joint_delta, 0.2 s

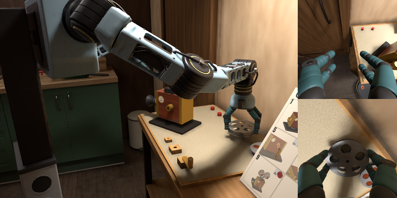R joints 47 31 -44 61 49 -83 77, 580 -290 61, 7 2 -100, 48 -87 2, 86, tips 19 -50 131, 19 52 132, -19 52 132, -19 -51 132. L joints 11 42 -12 121 44 -75 96, 521 221 208, 58 -28 -76, -43 -91 1, 57, tips 19 37 131, 19 -37 131, -19 -37 131, -19 37 131. Torso joints 826. Base. Camera -142 -835 456, 49 82 -31, 85 -52 -5

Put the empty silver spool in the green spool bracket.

R369628547788513552630485t500511501i500483501m500483501r500517501 L500500500501499500501501t500500500m500500500r500500500 B500500500
